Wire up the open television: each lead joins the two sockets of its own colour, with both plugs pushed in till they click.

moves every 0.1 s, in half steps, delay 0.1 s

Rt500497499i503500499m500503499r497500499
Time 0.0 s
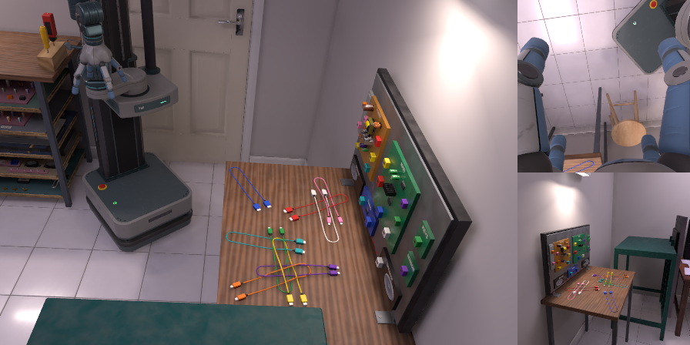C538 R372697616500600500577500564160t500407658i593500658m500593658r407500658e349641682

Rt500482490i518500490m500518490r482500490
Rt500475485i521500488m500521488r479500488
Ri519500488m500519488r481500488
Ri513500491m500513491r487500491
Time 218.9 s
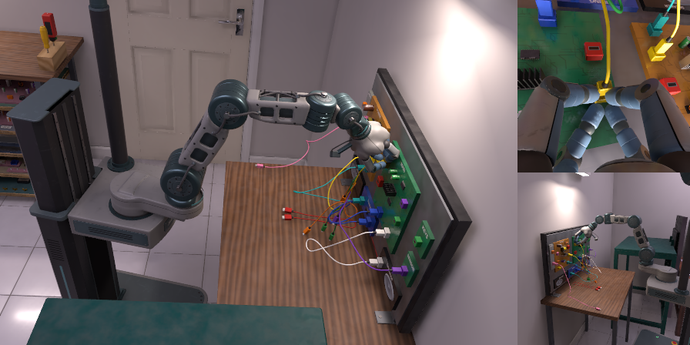C538 R609677505565570528535439571016t500480656i516500655m500515657r487500654e496632485

R496500499t500498500i502500500m500502500r498500500
Rt500496500i505500500m500505500r495500500
R496500499t500489500i513500500m500516500r486500501
R492498500t500474500i529500501m500527500r472500502
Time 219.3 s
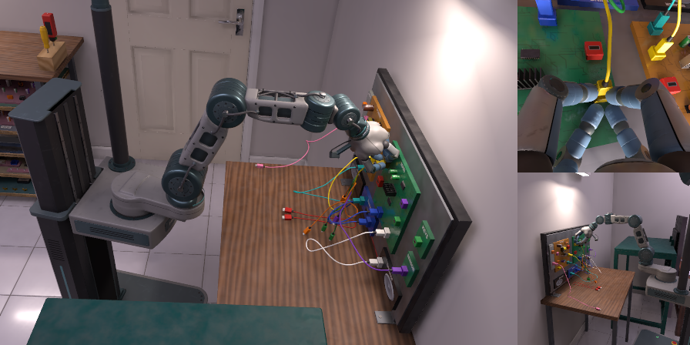C538 R608677505567569528534438571019t500478656i517500656m500516657r487500654e494631485

R472492500t500475501i539500501m500528501r462500503
R449482500t500484501i531500500m500521500r460500502
R432466500i511500500r465500500
R421458503i498500501r487500500
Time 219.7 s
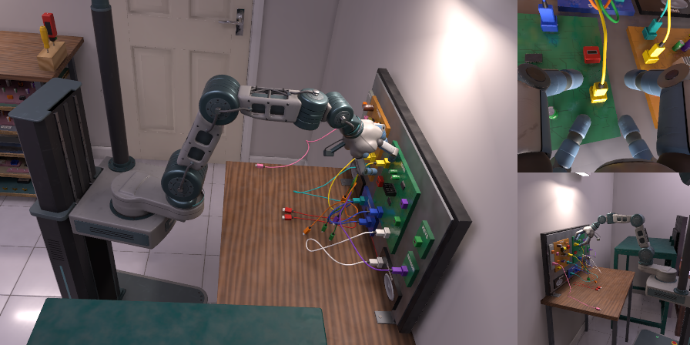C538 R602675505567569528534438571073t500452657i551500657m500544658r455500657e488628485

R414460510500508506500r504500501
R408472521501520513500t500501500i496500501r511500502
R409492537501534521500r510500501
R414514547501544527500
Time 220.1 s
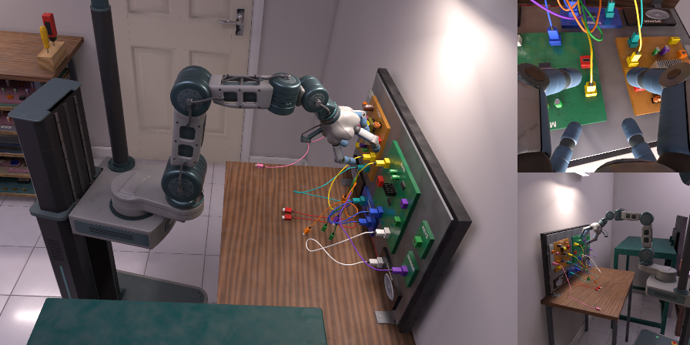C538 R585667506566571524541439568079t500451658i549500657m500549657r446500657e471625487

R418530551503550528500r503500500
R422538552501552527500
R425550555497554525500
R432564559493552521500
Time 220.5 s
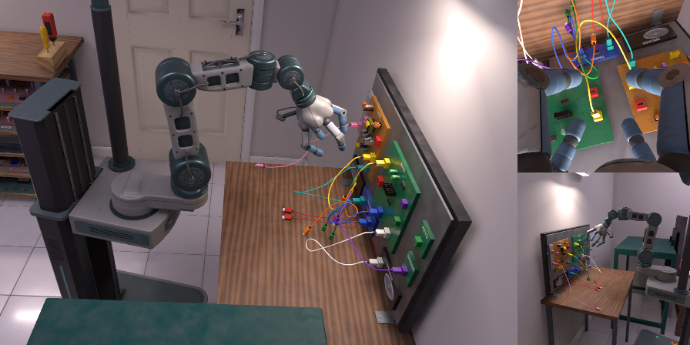C538 R567673516557582505571448548078t500452658i549500657m500549657r451500658e460625497

R445578558487546513500
R455588554482540507500
R462592549479536501500
R469590548477532497500
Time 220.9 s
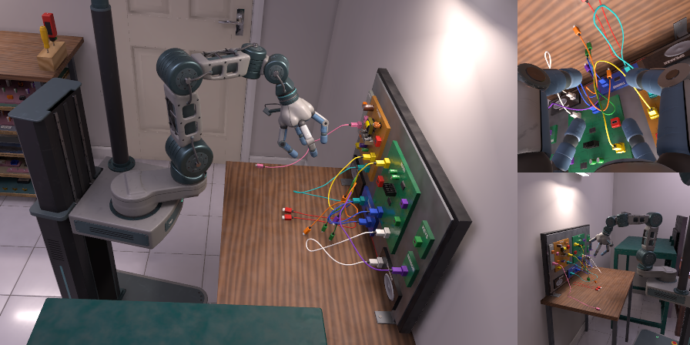C538 R555688527547587482588458524078t500452658i549500657m500549657r451500658e462625512

R476576541480526497500
R480558531484520499500
R489532517492512500500
hold
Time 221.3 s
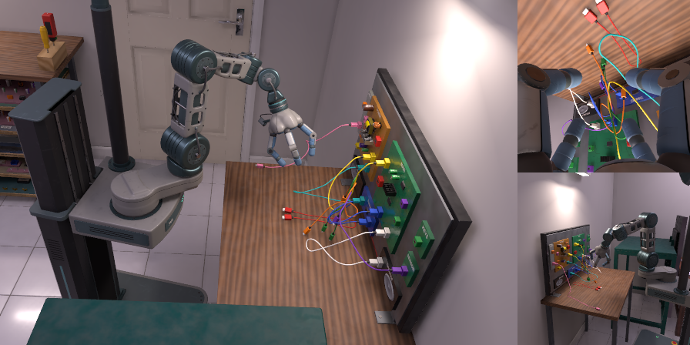C538 R550704535542582461590459512078t500452658i549500657m500549657r451500658e469626528

hold
hold
hold
R499506484508512497500t500512500i488500500m500488500r512500500
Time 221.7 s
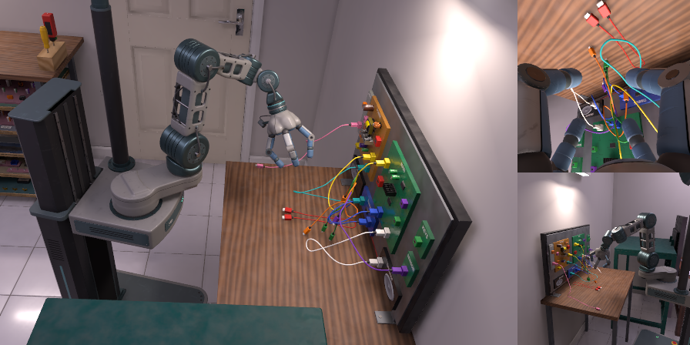C538 R549706535541581459591459511078t500452658i549500657m500549657r451500658e470626530

R496512467518528493500
R493518456527540490500t500512500i488500500m500488500r512500500
R493518456528546489500i488500500m500488500r512500500
R493520456528548489500t500506500i495500500m500495500r505500500
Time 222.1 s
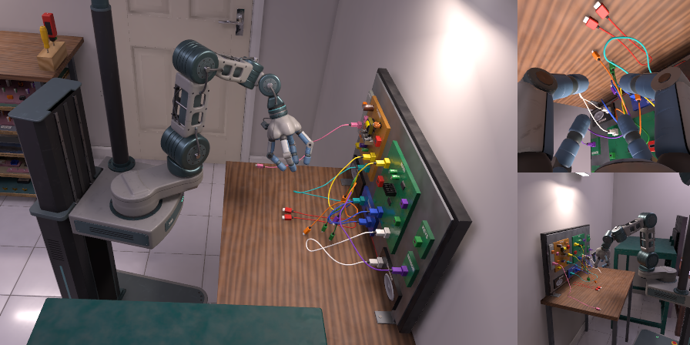C538 R548708530538584462589455491056t500463658i538500658m500538658r462500658e469625526

R494520460528550492500t500506500i495500500m500495500r505500500
R497520463528550492500t500505499i494500498m500494498r506500498
R497520466527550493500t500512495i481500492m500481492r519500492
R497520469527550493500t500505498i493500498m500493498r507500498
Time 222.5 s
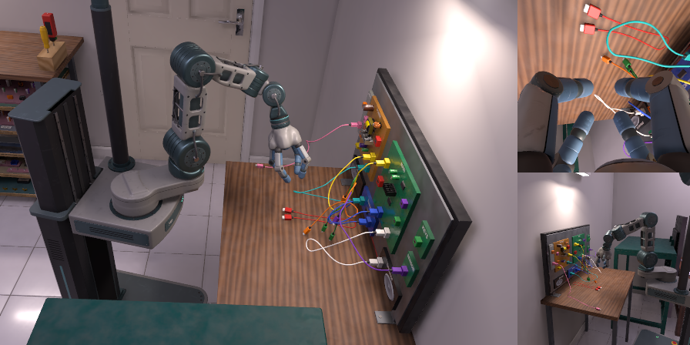C538 R547712523532588466577455455043t500469658i532500658m500532658r468500658e468625521

R499518473527550493500t500498501i503500502m500503502r497500502
R500518475527550493500
R500520477527552496500
R500520477527552496500
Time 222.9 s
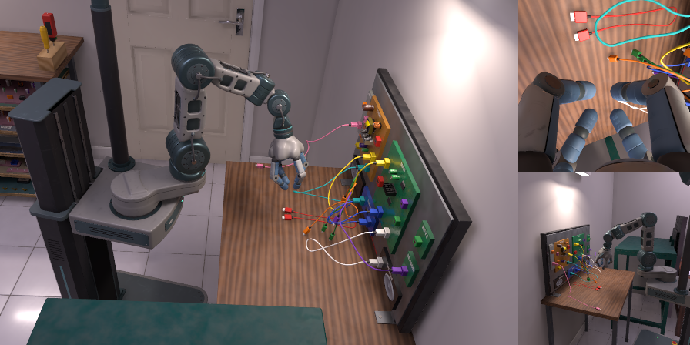C538 R547717516525593474549465420035t500472657i526500657m500527656r474500657e469625517

R500520480527552496500
R500520480525550494500
R501520482524550496500
R504524482525552497500
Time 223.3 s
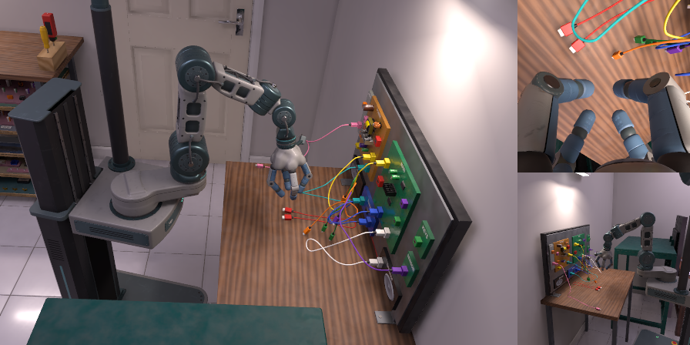C538 R547721512520597484513481403039t500471657i529500658m500529658r471500658e471625515

R507526482527552496500
R507532482527552496500
R510540482524550496500
R517552486523544497500
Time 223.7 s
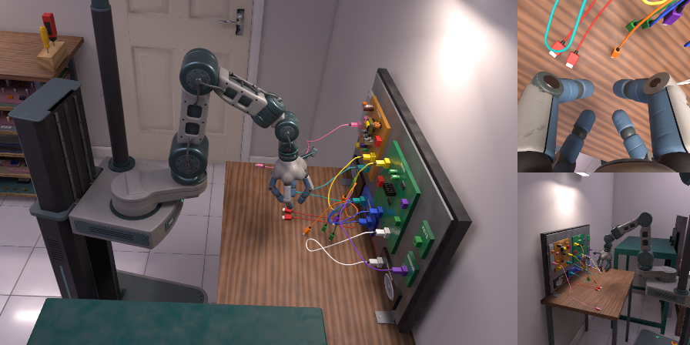C538 R548726509519598494480498402039t500471657i529500658m500529658r471500658e474625512

R524560487517536497500
R528562492511520497500
R530562499
R528558500
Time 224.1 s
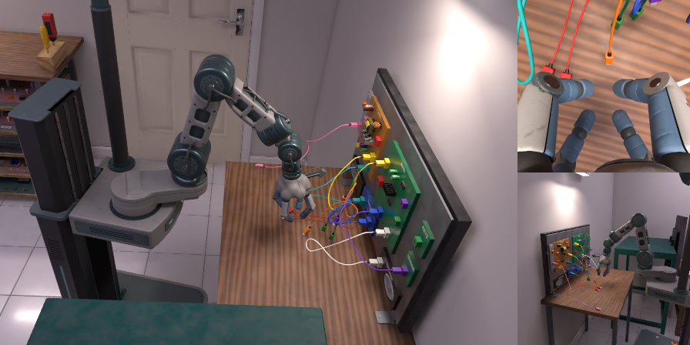C538 R552738506520598502452511413039t500471657i529500658m500529658r471500658e486628508

R524548501499500499500
R514528500
hold
hold
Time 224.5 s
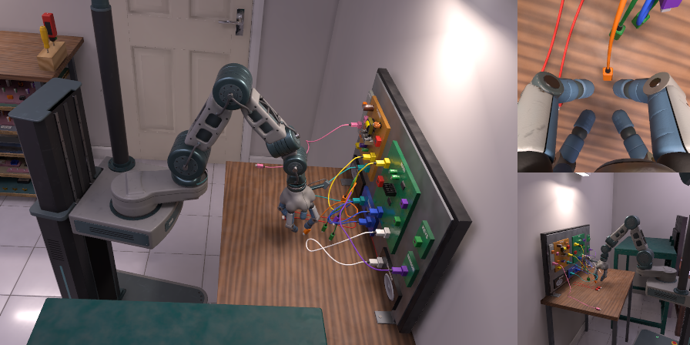C538 R557749506520598503451513414039t500471657i529500658m500529658r471500658e496632508

hold
R500500500
R506506500500500503500
R513516499499500504500
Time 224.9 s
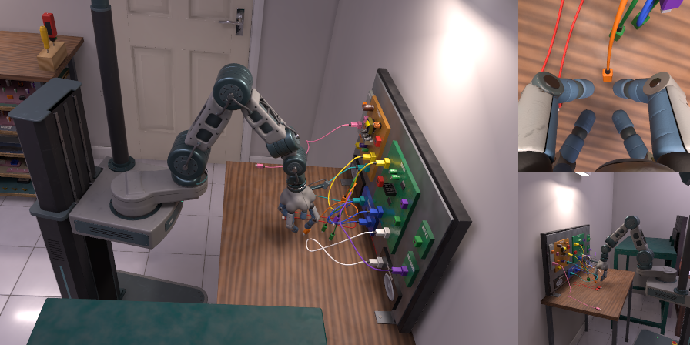C538 R557749506521598503451513414039t500471657i529500658m500529658r471500658e496632508

R518526499497500506500
R518526499497502506500
R513522499
R510518499499500501500
